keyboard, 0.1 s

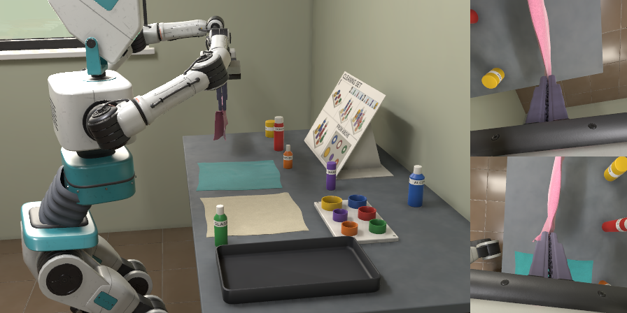R -54 467 1950, 0 94 35, 100 -1 3, 3. L -60 468 2154, 6 99 11, -100 6 -3, 2. Base. Camera 654, -1 32 95, 100 2 0

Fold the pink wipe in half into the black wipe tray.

R> a10 r20 s5 e2 L> a3 r20 s5 e2 l1 x2
